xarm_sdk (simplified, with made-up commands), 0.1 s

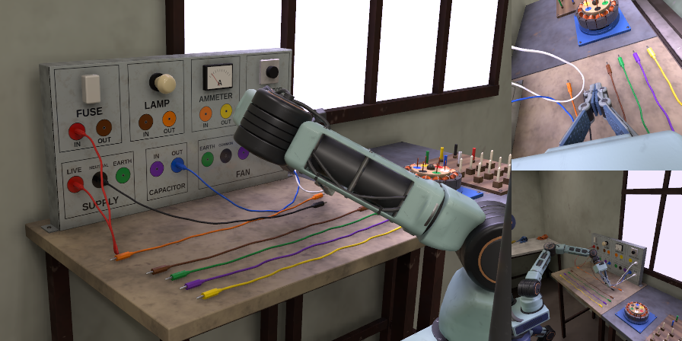R 555 -205 62, 0 -70 -72, -100 0 0, 0. Base. Camera -421 831 504, 74 -62 -28, -64 -77 2
arm.set_servo_cartesian([555.0, -205.1, 62.4, -179.7, -44.3, -90.5])
arm.set_gripper_position(0)
base.move(0.0, 0.0, 0.0)

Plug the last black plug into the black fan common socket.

arm.set_servo_cartesian([559.5, -204.7, 47.4, -179.9, -45.0, -90.8])
